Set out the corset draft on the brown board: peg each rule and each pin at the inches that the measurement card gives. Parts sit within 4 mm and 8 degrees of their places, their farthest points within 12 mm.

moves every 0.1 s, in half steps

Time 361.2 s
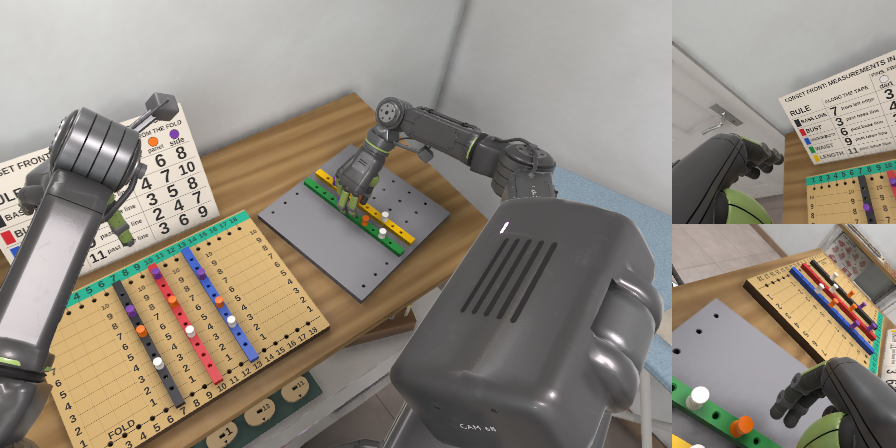C554 R528729431500600500432500426025t515527624i523566625m506567625r490541566l479539559e593663401 L430639351501600500585499447096t515512623i521394624m504394625r487393622l472396602e440612264

hold
R502518496
R502540496
R500542496
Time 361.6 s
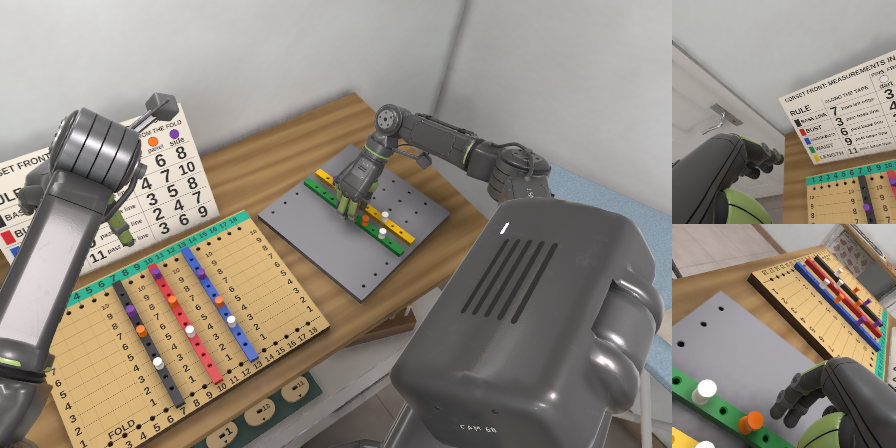C554 R528734431500600500432500426025t515527624i523566625m506567625r490541566l479539559e592666400 L430639351501600500585499447096t515512623i521394624m504394625r487393622l472396602e440612264

R499530497
R499520497
R501512498
R501504498
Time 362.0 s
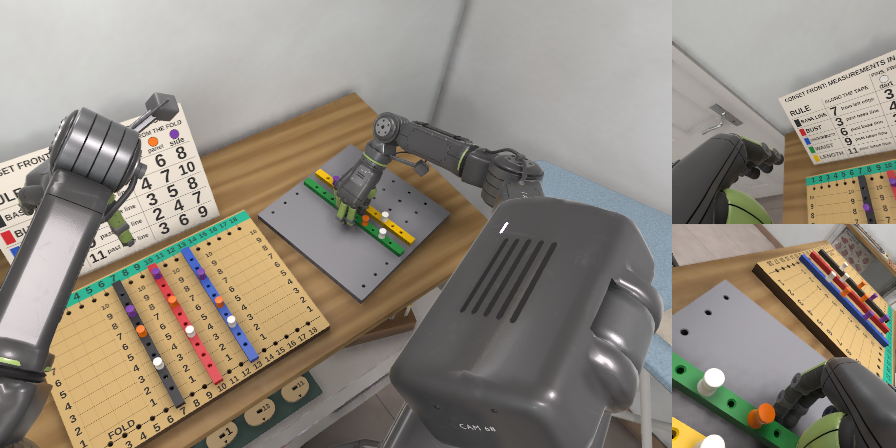C554 R528739431500600500432500426025t515527624i523566625m506567625r490541566l479539559e590669400 L430639351501600500585499447096t515512623i521394624m504394625r487393622l472396602e440612265

hold
R502498496
hold
Rt500504500i500496500m500495500
R501496498
R501494498t500504500i500495500m500495500
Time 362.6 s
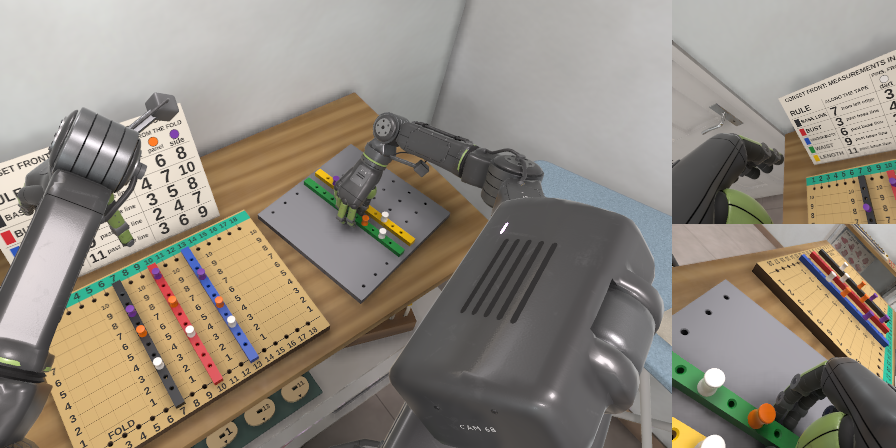C554 R528739431500600500432500426019t515529624i523564625m506564625r490541566l479539559e590669399 L430639351501600500585499447096t515512623i521394624m504394625r487393622l472396602e440612265

Rt500504500i500495500m500495500
Ri500495500m500495500
Rt500501499i500499499m500499499
R502494496t500509497i499496498m500496497r500500498l500500499e498494504
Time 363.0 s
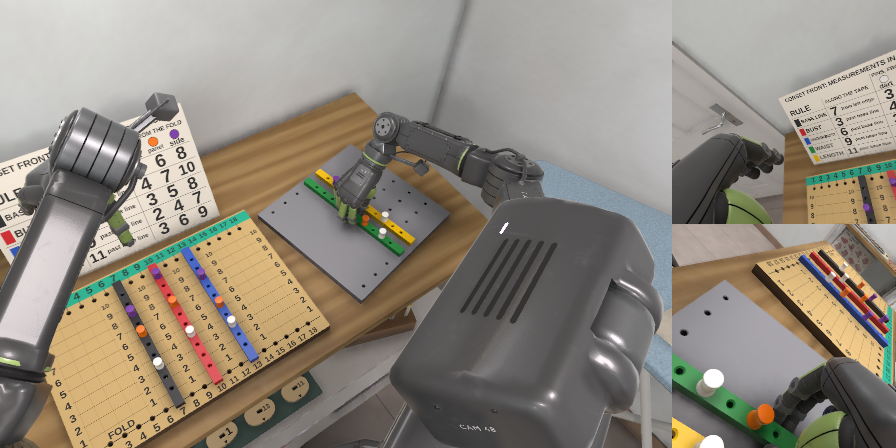C554 R528738431500600500432500426015t515530625i524561626m506561626r490541566l479539559e590669400 L430639351501600500585499447096t515512623i521394624m504394625r487393622l472396602e440612265

R502488496t501516495i499493497m500494496r500500497l500500497e503490504
R501480498t502518494i499492497m500492496
R499464497m500492497r500500497
R500454496i499491498r500500497l501501498
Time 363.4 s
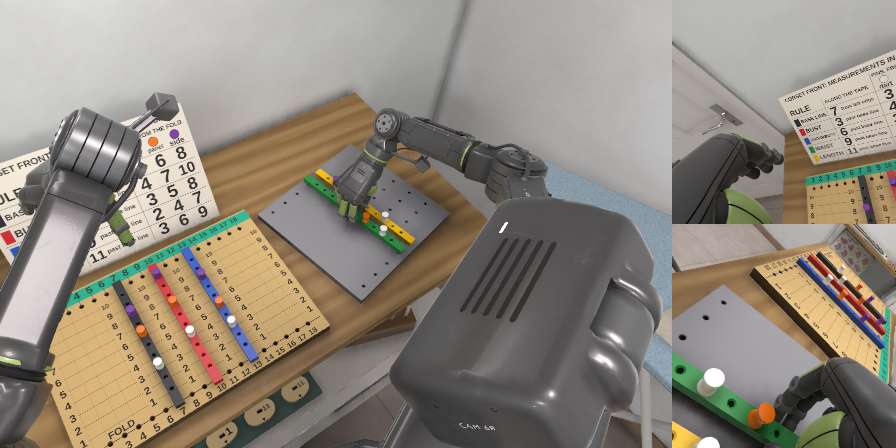C554 R528735431500600500432500426013t515533624i524560625m507561625r490540563l479539557e592666400 L430639351501600499585499447096t515512623i521394624m504394625r487393622l472396602e440612265

R502466496l501501498
Ri498491497r500500497l501501498
Rm499491496l500500498
R499498497
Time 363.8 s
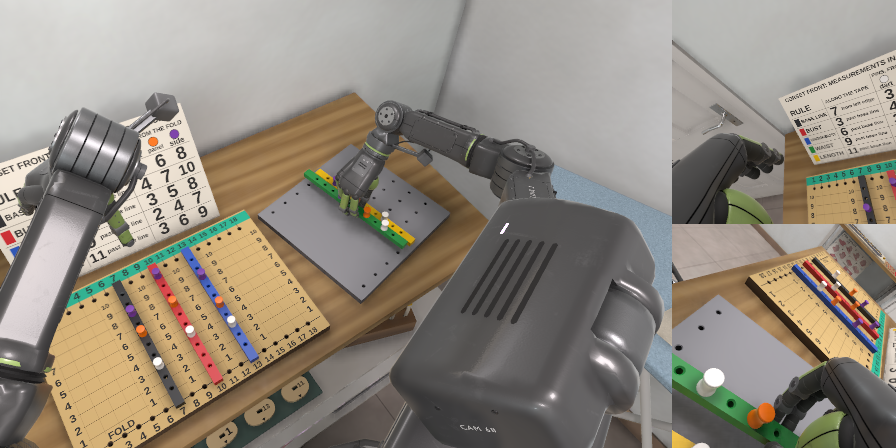C554 R528731431500600500432500426013t516533624i524560625m507561625r490540560l479540554e593664401 L430639351501600500585499447096t515512623i521394624m504394625r487393622l472396602e440612264

Rr500501497l500500498
hold
R502482496
R502458496499500502500r500501498l500501499
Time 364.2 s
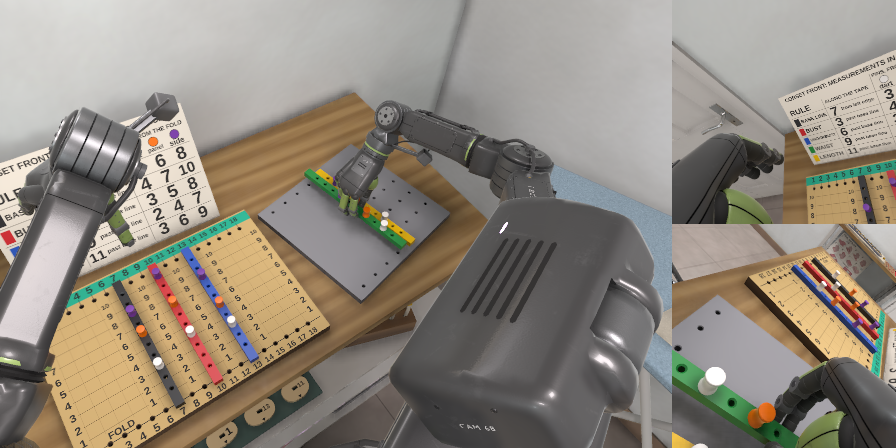C554 R528730431500600500432500426013t516533624i523561625m506561625r490541557l479540552e593663401 L430639351501600500585499447096t515512623i521394624m504394625r487393622l472396602e440612264

R485448484499502502500
R459456460499506502500
R437472441499508502500
R428488432500508500500
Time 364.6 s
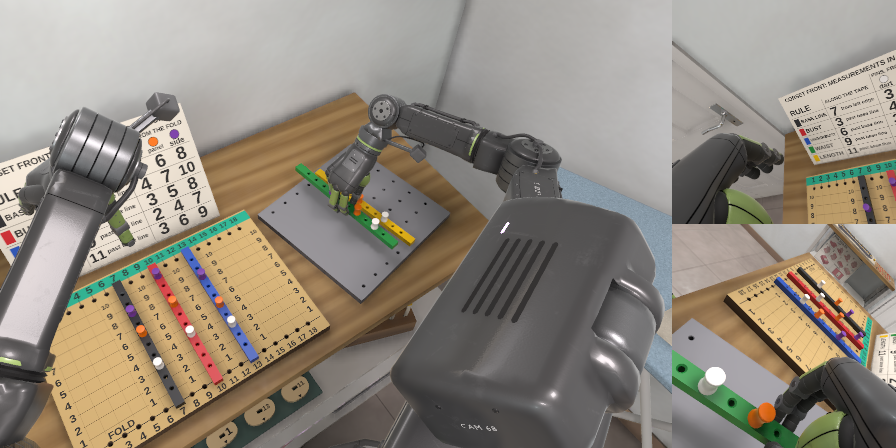C554 R520721424499600499430499429013t516533624i523560625m506561625r490542556l478541551e595661401 L430639351501600500585499447096t515512623i521394624m504394625r487393622l472396602e440612264

R425496430500508500500
R423496430499508502500e471522500
R427496431501508503500
R426496429501508503500
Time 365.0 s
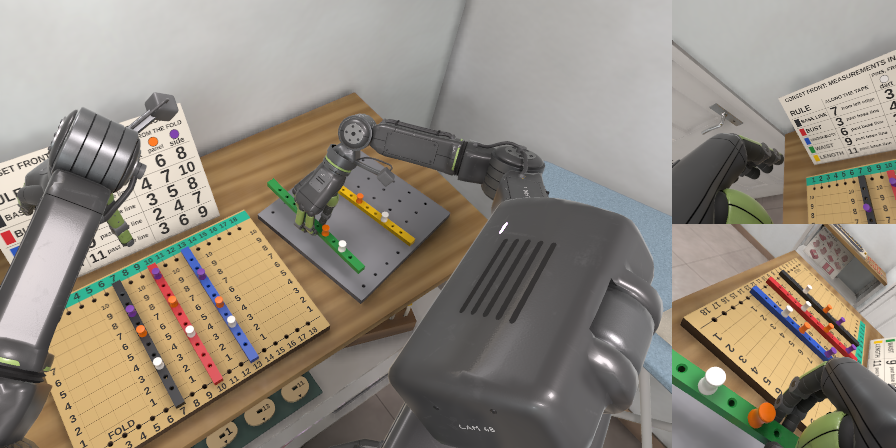C554 R503721409499600500426499433013t516533624i523560625m506561625r490542556l478541551e589666401 L430639351501600500585499447096t515512623i521394624m504394625r487393622l472396602e440612265

R426498429500510500500
R425498430500510500500
R425496430499508502500
R425496430499508502500
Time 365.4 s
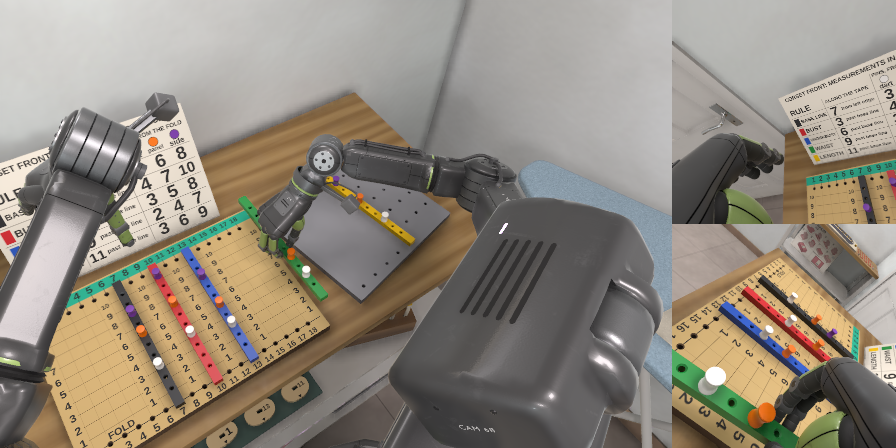C554 R486721394499600499421499438013t516533624i523560625m506561625r490542556l478541551e578673400 L430639351501600500585499447096t515512623i521394624m504394625r487393622l472396602e440612265

R431508436500508500500
R443528444502506501500
R463542462502504501500
R485546481
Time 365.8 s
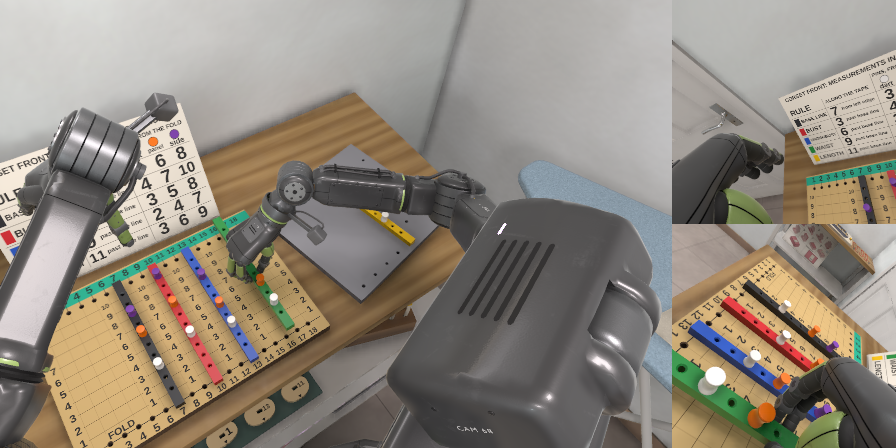C554 R474727383499600500419499442013t516533624i523560625m506561625r490542556l478541551e567680396 L430639351501600500585499447096t515512623i521394624m504394625r487393622l472396602e441612265

R498536495
R503518499
hold
hold
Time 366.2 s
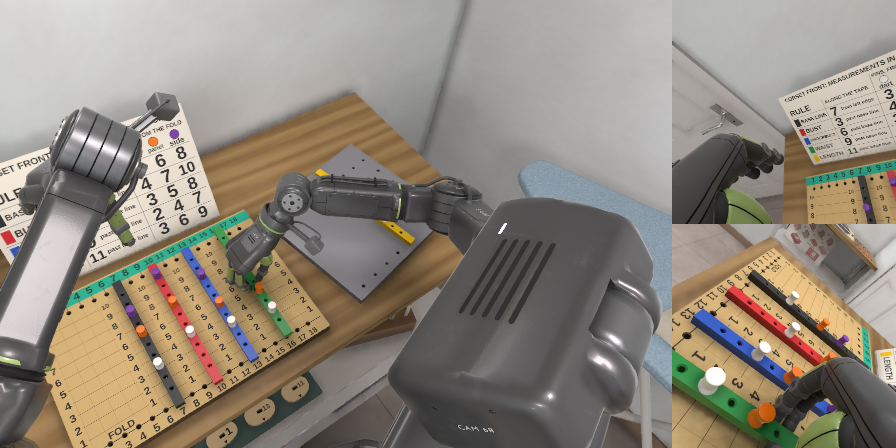C554 R474732382499600500419499442013t516533624i523560625m506561625r490542556l478541551e567682395 L430639351501600500585499447096t515512623i521394624m504394625r487393622l472396602e441612265

hold
R501504498
R501512498
R502516496
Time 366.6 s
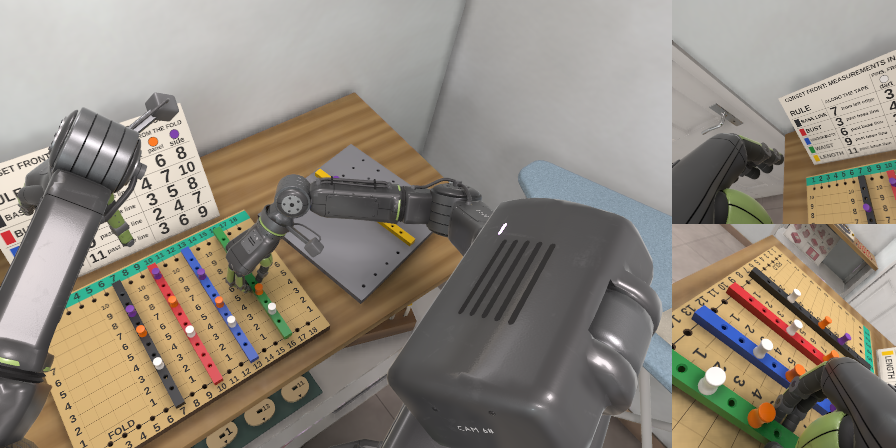C554 R473734383498600500419499442013t516533624i523560625m506561625r490542556l478541551e567682394 L430639351501600500585499447096t515512623i521394624m504394625r487393622l472396602e441612265

R502514496
R502518496
R501520498
R502516496
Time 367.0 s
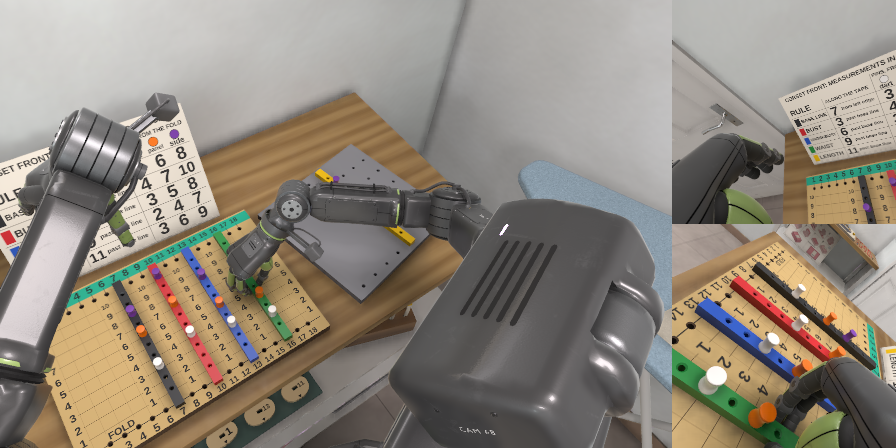C554 R473738382498600500419498442013t516533624i523560625m506560625r490542556l478541551e567684393 L430639351501600500585499447096t515512623i521394624m504394625r487393622l472396602e441612265

hold
hold
R501510498t503524491i498488496m499489495r499501500
R501512498t503528489i498486495m499487494
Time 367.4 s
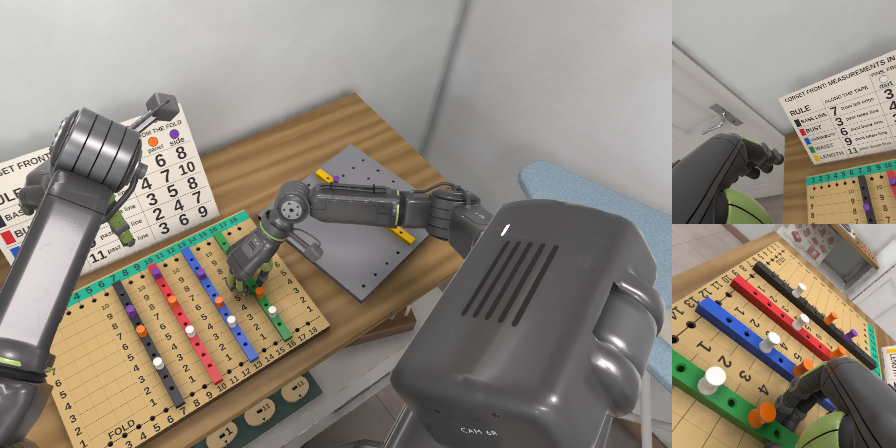C554 R473738382498600500419498442012t516532623i523560625m506560624r490542556l478541551e566684393 L431639351501600500585499447096t515512623i521394624m504394625r487393622l472396602e441612265

hold
R501514498t503528488
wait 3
R504510497t501515496i499493498m500493498
R504508497t500500501i500500501m500499500
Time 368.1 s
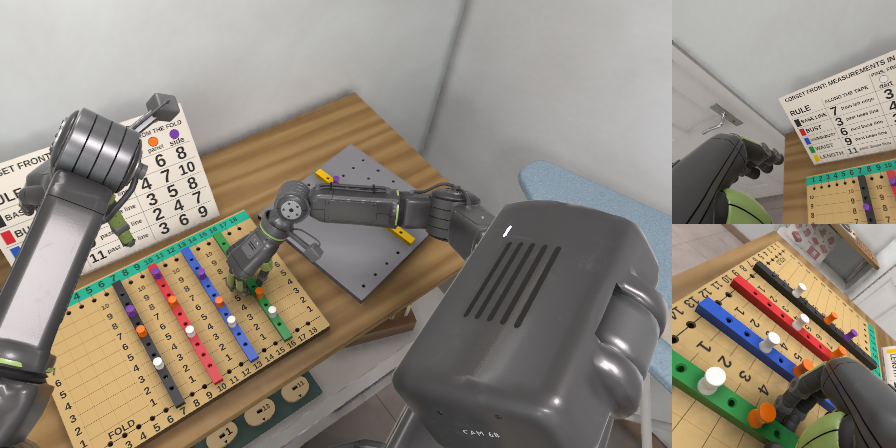C554 R473738382498600500419498442012t516533623i524560625m506560625r489543556l478541551e566684393 L430639351501600500585499447096t515512623i521394624m504394625r487393622l472396602e441612265

R503504499t500498500i500502500m500502500
R504496497t500496500i500504500m500504500
R504484497
R502466496
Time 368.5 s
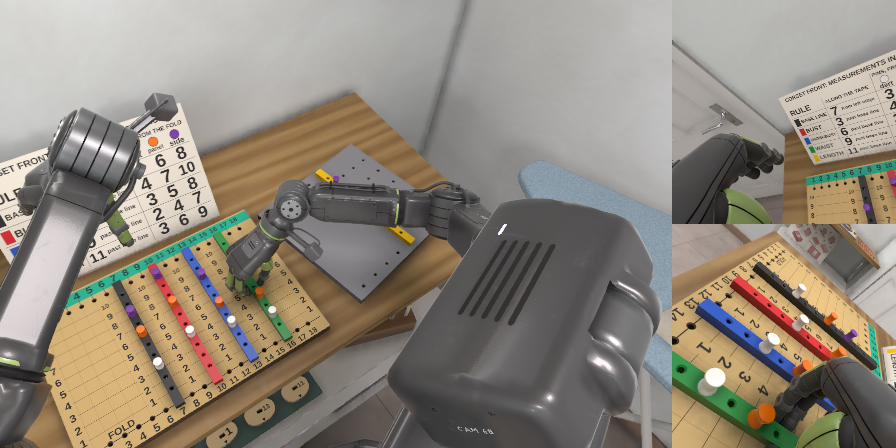C554 R473737382499600500419499442020t516529624i524563625m506564625r489543556l478541551e567683394 L430640351501600499585499447096t515512623i521394624m504394625r487393622l472396602e441612265

R503448499i500502500m500502500r500499502l500499502
R509442504500498500500t500499500i500502500m500502500r500498506l501497503
R533456529500496500500i500502500m500502500r500499505l501498505
R558476555500494500500
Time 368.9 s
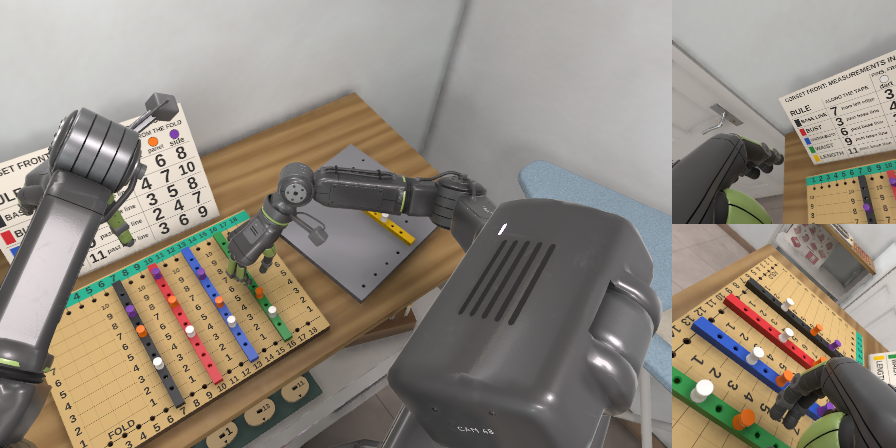C554 R476727385498600500419499441023t516528624i524566625m506566625r490541561l479539555e570679397 L430639351501600500585499447096t515512623i521394624m504394625r487393622l472396602e441612265

R572490568498492499500i500501500r500500502l501500503
R575496570498492499500r500500502l500500502
R575498570501494498500e549466513
R573498569501494498500r500500502l500500502
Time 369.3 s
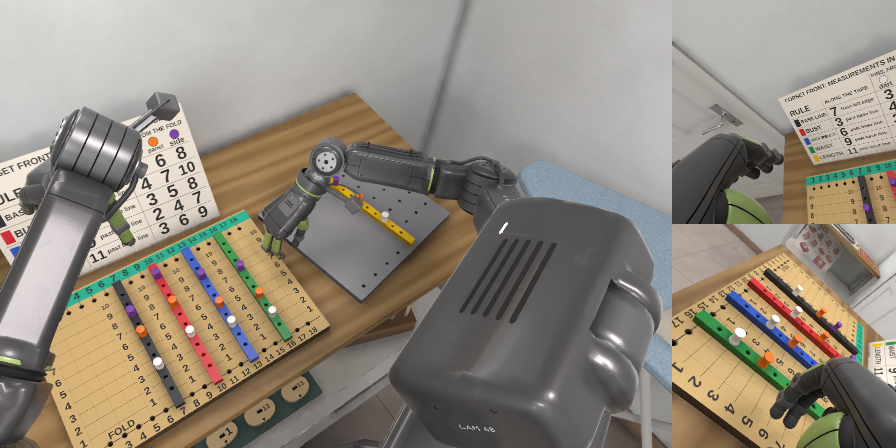C554 R492726401499600500423499437024t516527624i524567625m506566625r490541563l478539558e582672400 L430639351501600500585499447096t515512623i521394624m504394625r487393622l472396602e441612265

R573498569501492498500
R574498567501492498500
R575498570501492498500r500499501
R575498570500492500500
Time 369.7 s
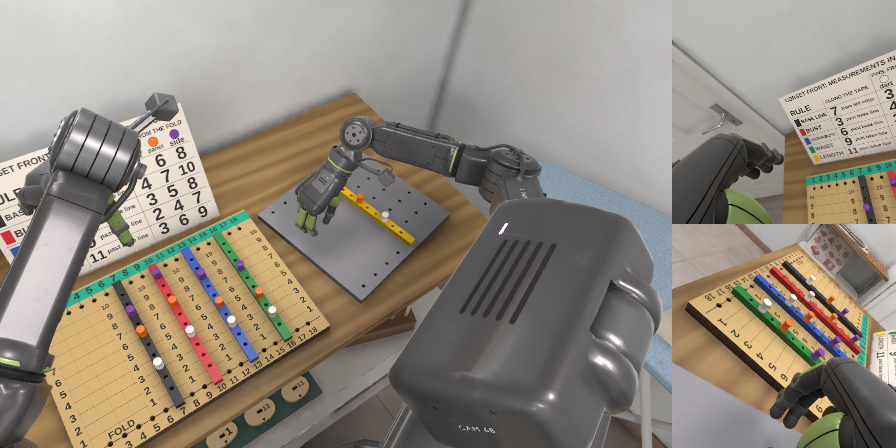C554 R509726416499600500427499432024t516527624i524567625m506566625r490541565l478539559e589666401 L430639351501600500585499447096t515512623i521394624m504394625r487393622l472396602e441612265

R573496569500494500500r500499501
R574498567501494498500
R574498567501492498500
R570500562501492498500
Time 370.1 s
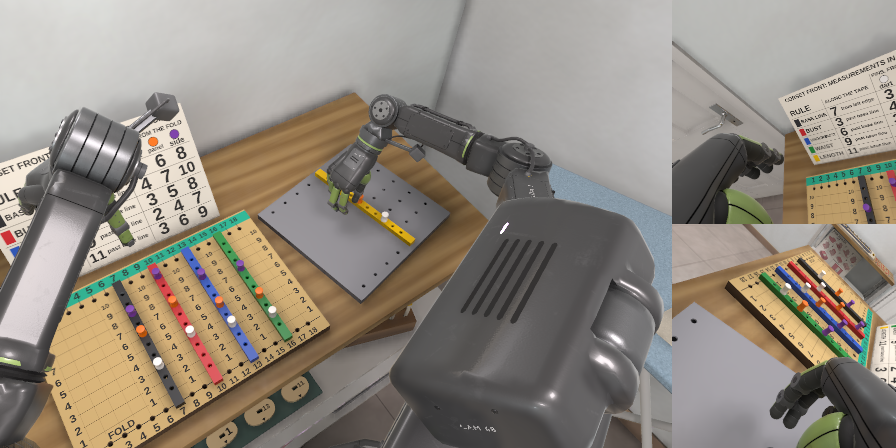C554 R525726432499600499430499428024t516527624i524567625m506566625r490540566l478539559e592663402 L430639351501600500585499447096t515512623i521394624m504394625r487393622l472396602e440612265

R553508548
R532516526501498498500
R515512510501498498500
hold
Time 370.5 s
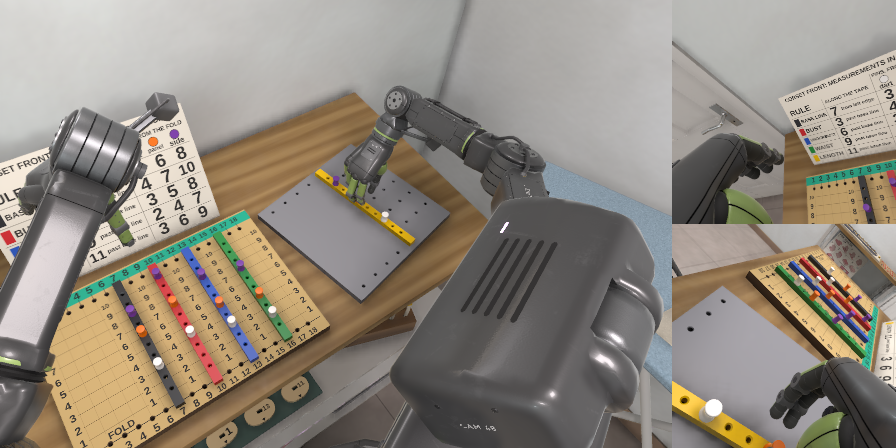C554 R533729440500600499432499427024t516527624i524567625m506566625r490540566l478539559e589664402 L430639351501600500585499447096t515512623i521394624m504394625r487393622l472396602e440612264

hold
hold
R499518497
R498540499
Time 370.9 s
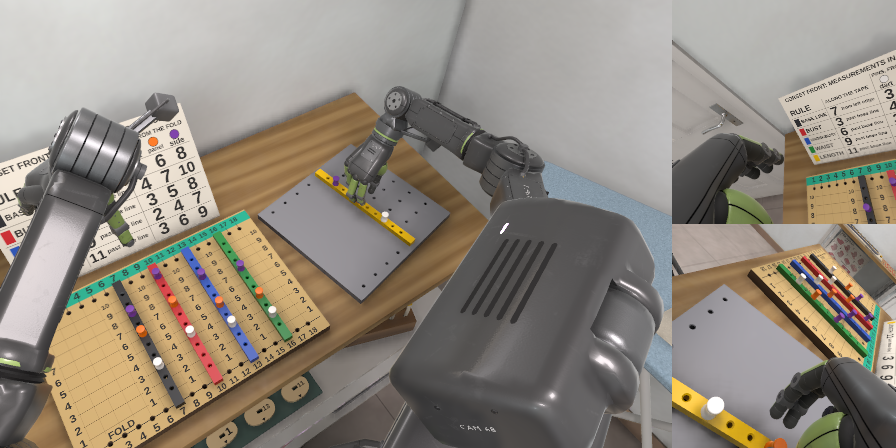C554 R533730440500600500432500427024t516527624i524567625m506566625r490540566l478539559e588665402 L430639351501600500585499447096t515512623i521394624m504394625r487393622l472396602e440612264

R497540496
R499530497
R502520496
R502512496
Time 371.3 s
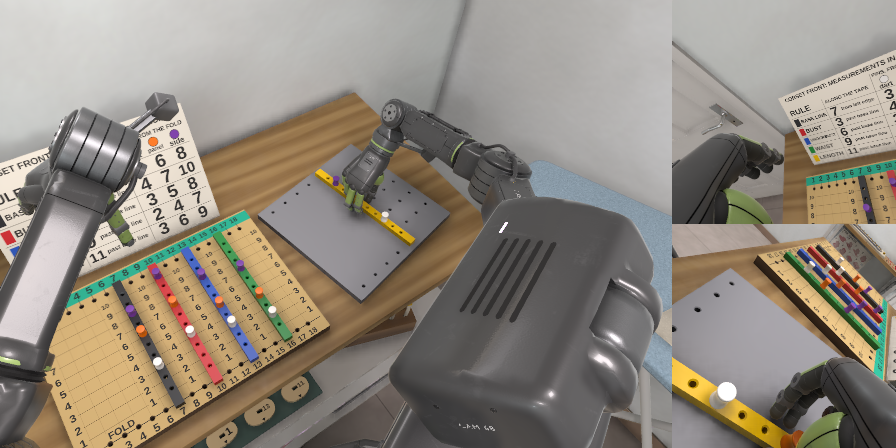C554 R532738440500600500432500427024t516527624i524567625m506566625r490540566l478539559e585669401 L430639351501600500585499447096t515512623i521394624m504394625r487393622l472396602e440612265

R502506496
hold
hold
Rt499499500
R502498496t499503500i500496500m500496500
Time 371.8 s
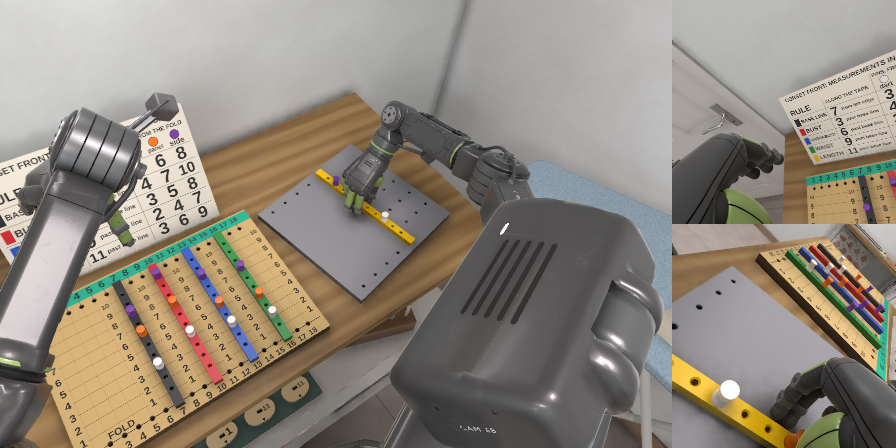C554 R532739440500600500432500427024t515527624i524566625m506566625r490540566l478539559e584669401 L430639351501600500585499447096t515512623i521394624m504394625r487393622l472396602e440612265

R502496496
R501494498i500496500m500496500
R501494498t500503500i500496500m500495500
Rt500503500i500496500
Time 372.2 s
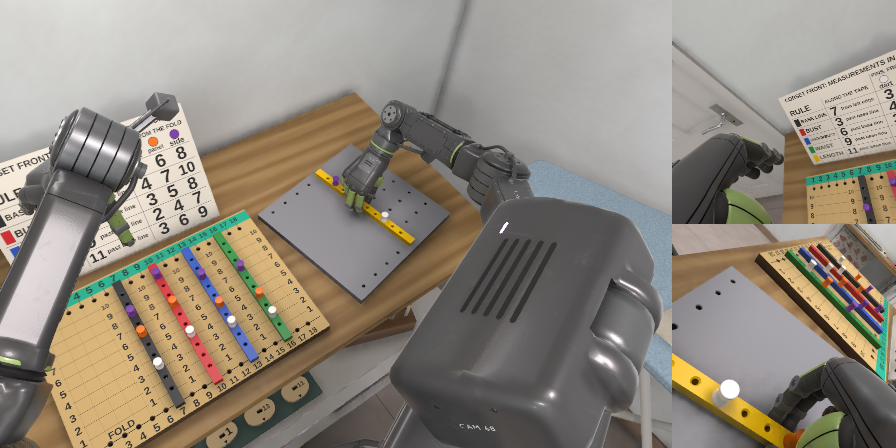C554 R532739440500600500432500427016t515530624i524561625m506561625r490540566l478539559e584669401 L430639351501600499585499447096t515512623i521394624m504394625r487393622l472396602e440612265

Rt500498500i500495500m500500501
R502494496t500501500i500499500m500499500
R502488496t501508498i499497499m500496498r500500499l500500499
R502480496t502516496i499495498m499492497r500500497l501500497
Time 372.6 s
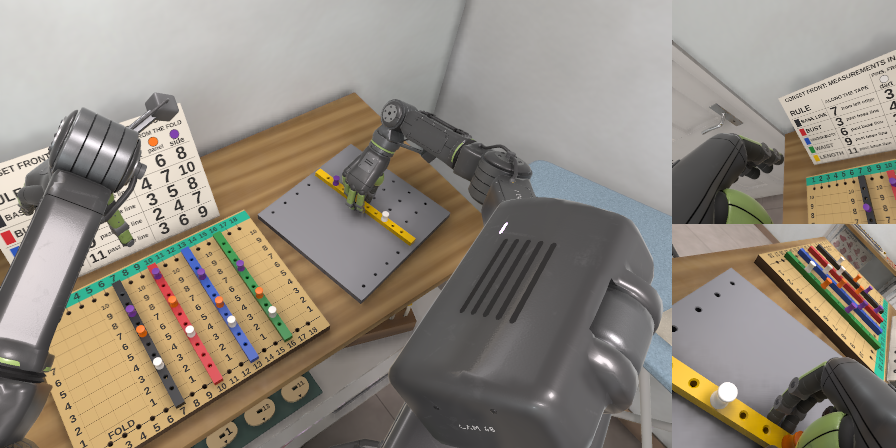C554 R532737440500600500432500427015t515530624i524560626m507560625r490540565l478539559e585668401 L430639351501600500585499447096t515512623i521394624m504394625r487393622l472396602e440612264

R502466496t502519494i498492497m499491496e510480507
R500456496r500500497l501501497
R502466496i498491497m500490496r500500497l501501497
Rt503518495i499491497
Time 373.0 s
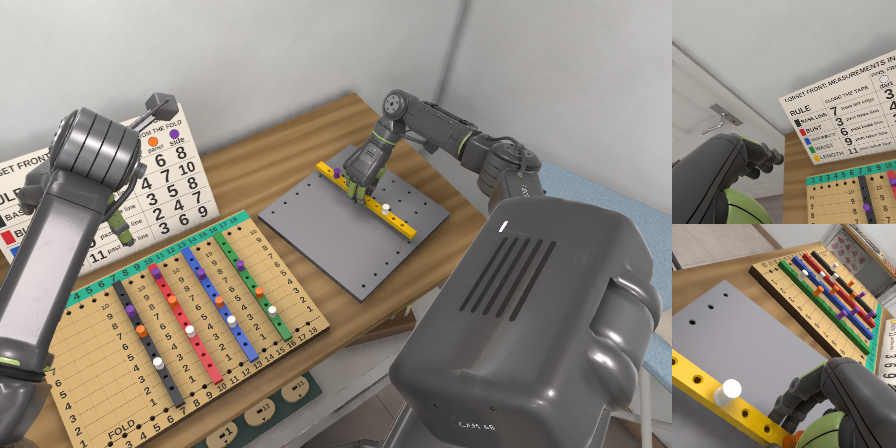C554 R532731440500600500432500427013t515532624i523560625m506560625r490540561l479540555e588664402 L430639351501600500585499447096t515512623i521394624m504394625r487393622l472396602e440612264

Rr500500497l500500498
Rt502518494r500501497l500500498
hold
hold
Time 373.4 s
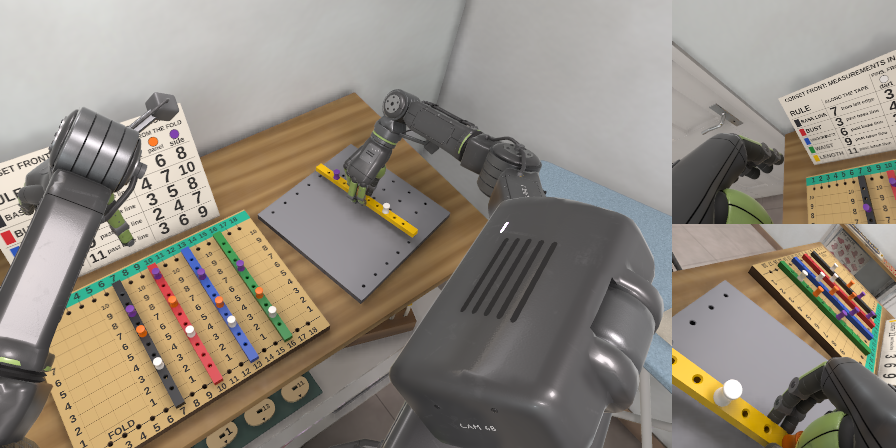C554 R532731440500600500432500427013t515532624i524560625m507560626r490541558l479540553e588665402 L430639351501600500585499447096t515512623i521394624m504394625r487393622l472396602e440612264

R500466496505498503500r500501498l500501499
R496442489510500507500
R471446464508504506500
R442468436503508504500
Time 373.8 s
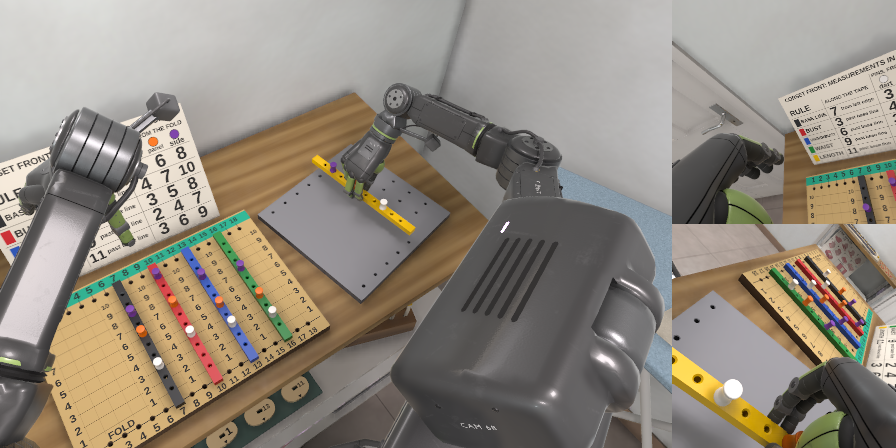C554 R528722435497600505431501428013t515532624i524560625m507560626r490541557l478541552e595660402 L431639351501600500585499447096t515512623i521394624m504394625r487393622l472396602e440612264

R423484425501508503500r500501499l500501499
R418494421502508501500
R418498421500510500500
R421496420499510502500
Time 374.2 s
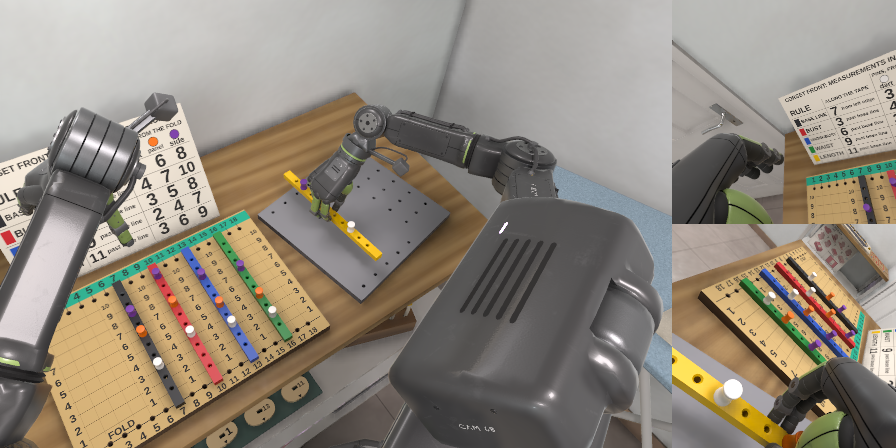C554 R510722419497600505426502433013t515532624i524560625m507560626r490542556l478542551e593662401 L430639351501600500585499447096t515512623i521394624m504394625r487393622l472396602e440612264

R421496420499510502500e469524500
R421498420499510502500
R420496422500510500500
R423500421500510500500
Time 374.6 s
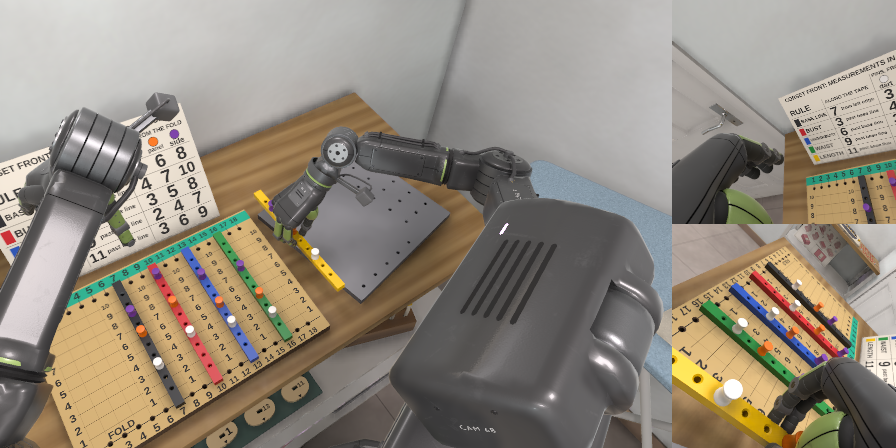C554 R493722402498600505421502438013t515532624i524560625m507560626r490542556l478542551e585668401 L430639351501600500585499447096t515512623i521394624m504394625r487393622l472396602e441612265

R428514428501508503500
R441530438501506503500
R466542464500504500500
R490544489
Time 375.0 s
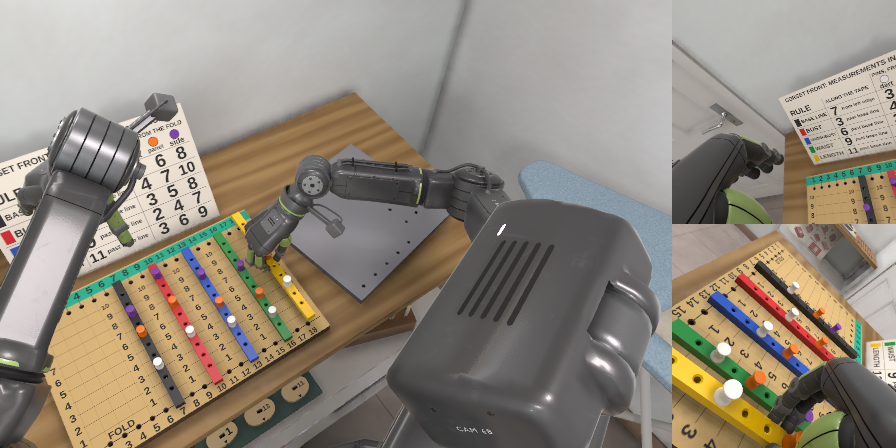C554 R482729391498600506419502441013t515532624i524560625m507560626r490542556l478542551e576676398 L430639351501600500585499447096t515512623i521394624m504394625r487393622l472396602e441612265

R502528496
R504508497
hold
R501496498
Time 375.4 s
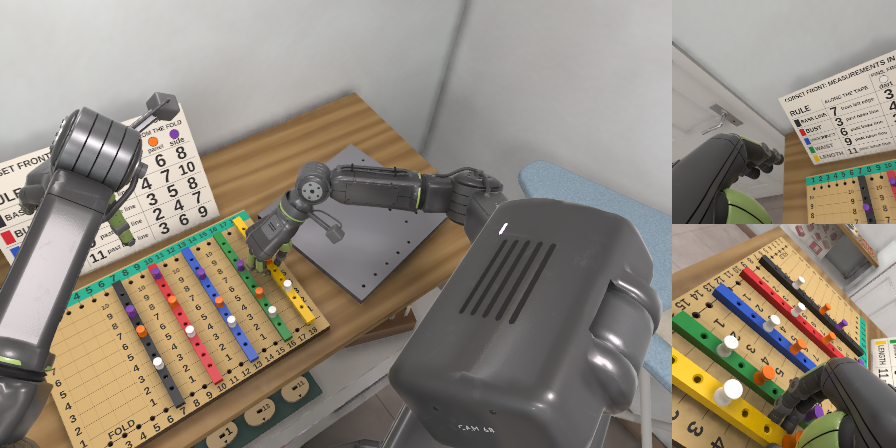C554 R482732391498600505419501441013t515532624i524560625m507560626r490542556l478542551e575678397 L430639351501600500585499447096t515512623i521394624m504394625r487393622l472396602e441612265

hold
R502500501500500504500
R502504501
R503506499499502502500
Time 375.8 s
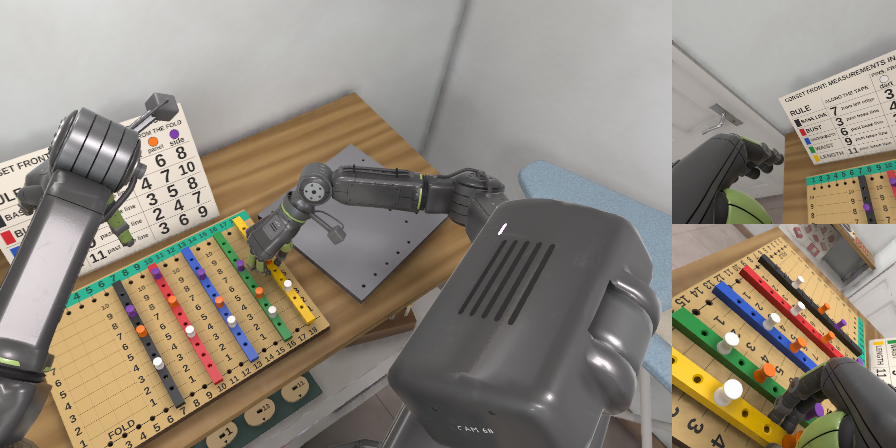C554 R482733392496600505419500441013t515532624i524560625m507560626r490542556l478542551e576678397 L430639351501600500585499447096t515512623i521394624m504394625r487393622l472396602e441612265

R502506496499502502500
R502510496
R500514496
R502518496
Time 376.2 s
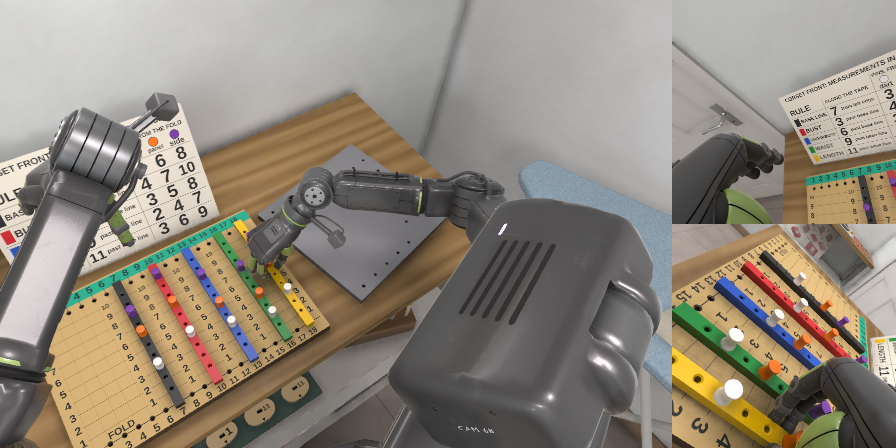C554 R482736392495600505418499442013t515532624i524560625m507560626r490542556l478542551e577679396 L430639351501600500585499447096t515512623i521394624m504394625r487393622l472396602e441612265

R501518498
R502516496
hold
hold
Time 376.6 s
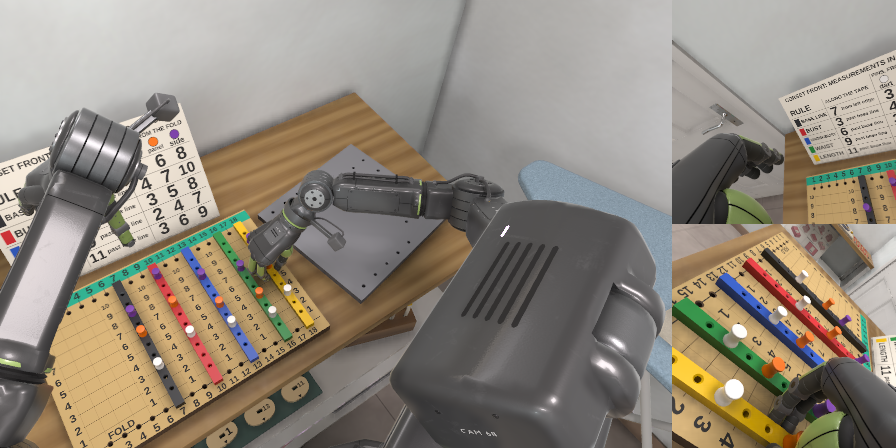C554 R482737391494600505419498442013t515532624i524559625m507559625r490542556l478542551e576680396 L430639351501600500585499447096t515512623i521394624m504394625r487393622l472396602e441612265

hold
R503506499t501509498i499496499m499495498
R503504499t499500500i500500501m500500501
R503502499t500498500i500502500m500502500
R503496499t500496500i500504500m500504500
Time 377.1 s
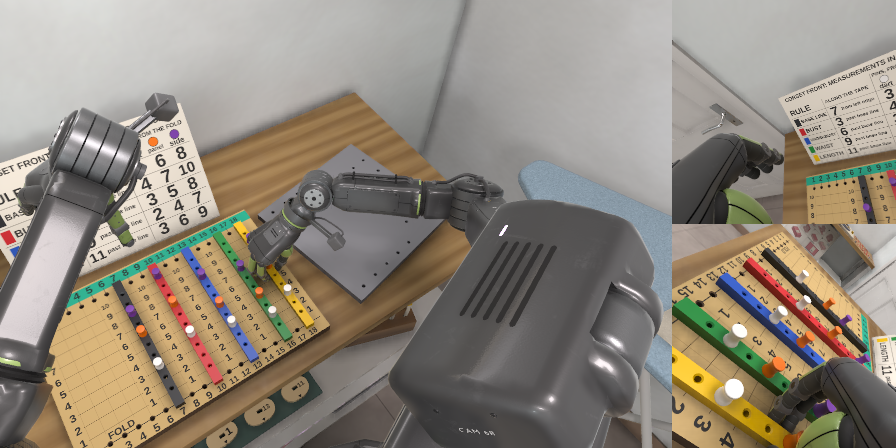C554 R482737392495600505419499442016t514530624i524561626m507561626r490542556l478542551e576680396 L430639351501600500585499447096t515512623i521394624m504394625r487393622l472396602e441612265

R502482496t500494500i500508499m500508499r500499502l500499501
R502462496t501495500i500507499m500508499r500497503l501497503
R502436496t501498500i500504500m500504500r500499506l500499504
R501416498r500499504l500499503
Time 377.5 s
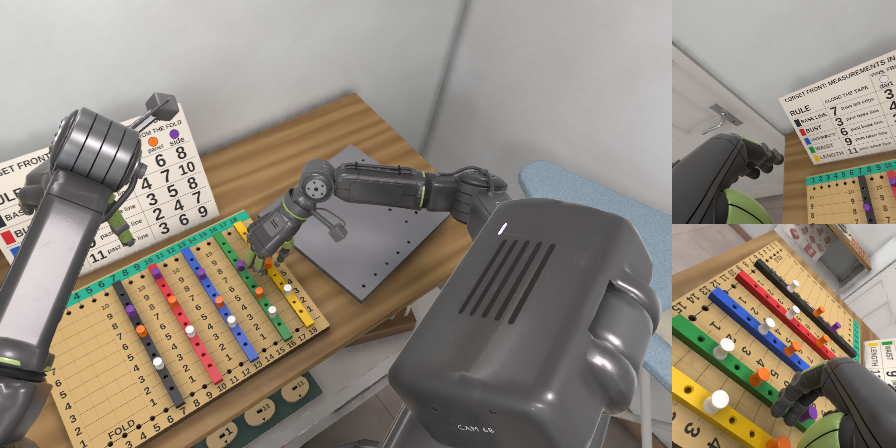C554 R482728392495600505419499442028t515525624i524568625m507569625r490540560l478540554e577677397 L430639351501600500585499447096t515512623i521394624m504394625r487393622l472396602e441612265

R499400497t500501500r500499504l500501504
R500392496r500500502l501499504
R503390493r500500502l501499504
R508388493r500500502
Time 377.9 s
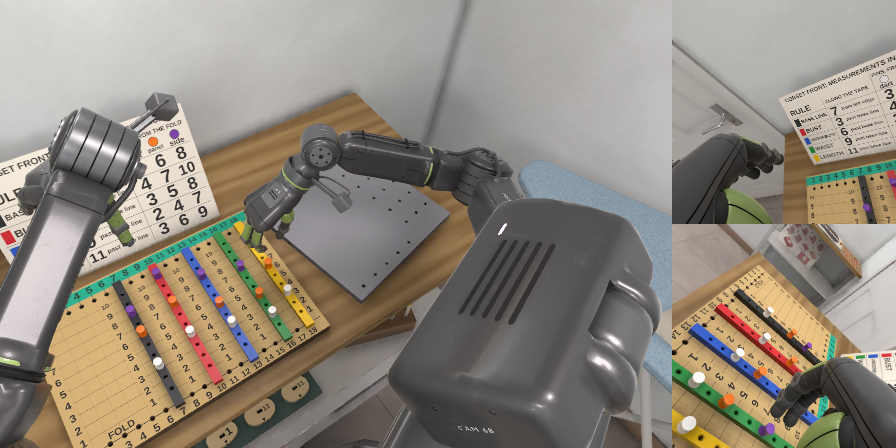C554 R483705391495600505419499442027t515526624i524568625m507568626r490540564l479539559e577670402 L430639351501600500585499447096t515512623i521394624m504394625r487393622l472396602e441612265

R519392485
R532396475r500500502e512454517
R546404464
R557414456r500501501
